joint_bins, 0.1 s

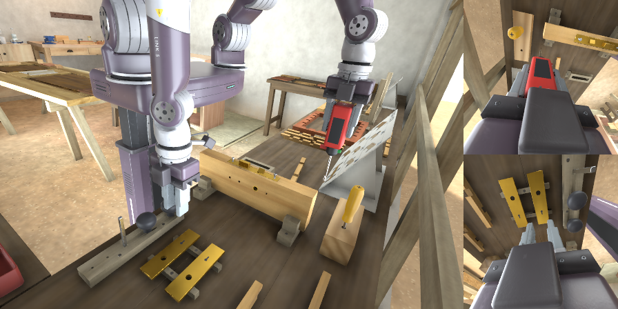R joints 19 -3 85 97 -43 1 115, 243 -253 152, 0 -1 -100, -100 1 0, 28. L joints -16 43 -6 104 0 39 -74, 478 68 310, 1 0 -100, -100 0 -1, 46. Torso joints 857. Base. Camera 564 -549 504, -47 75 -45, 82 56 7

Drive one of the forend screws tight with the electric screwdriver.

128 128 128 128 128 128 128 75 120 118 131 140 128 123 136 98 128 128 128 128
